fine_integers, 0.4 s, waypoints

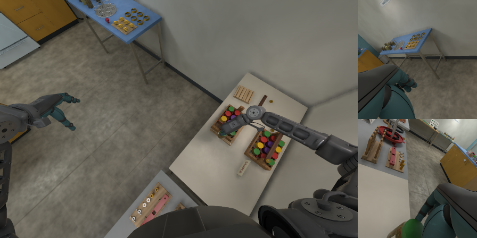R 333 -323 1047, 1 1 -100, -22 98 1, 25, tips 14 18 125, 14 70 125, 7 45 63, -10 43 55. L 460 363 1350, 0 0 -100, -100 0 0, 96, tips 15 12 123, 21 -106 124, 4 -106 125, -13 -107 122. Base. Camera 213 -10 1782, 33 -6 -94, -18 -98 0
33270,-32303,104714,-3487,31155,178,2451,1410,1836,12452,1427,7045,12509,672,4528,6289,-1010,4339,5535,46042,36313,135023,22213,-22212,0,9600,1511,1201,12308,2107,-10567,12423,401,-10620,12530,-1250,-10690,12154,0,0,0

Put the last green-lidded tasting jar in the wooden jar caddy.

41649,-37030,102940,101,31315,197,956,1592,4467,11831,1823,4509,11718,674,4537,6291,-1008,4343,5527,46034,36316,135021,22208,-22211,1,9600,1511,1201,12308,2107,-10567,12423,401,-10620,12530,-1250,-10691,12154,1,1,0
